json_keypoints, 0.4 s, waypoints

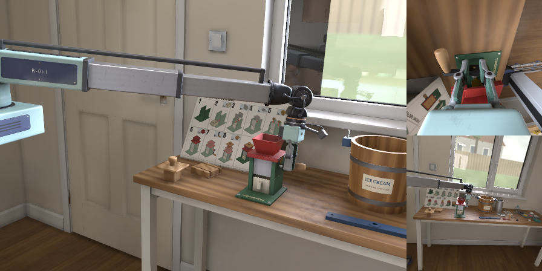R 498 -843 108, -14 1 -99, -99 9 14, 21. Base. Camera -742 -1102 540, 87 41 -26, 43 -90 3
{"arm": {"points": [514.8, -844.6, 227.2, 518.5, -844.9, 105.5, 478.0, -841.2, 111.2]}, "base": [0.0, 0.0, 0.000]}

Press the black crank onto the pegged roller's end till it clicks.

{"arm": {"points": [515.2, -843.0, 227.1, 526.4, -843.7, 104.4, 470.9, -838.6, 112.2]}}
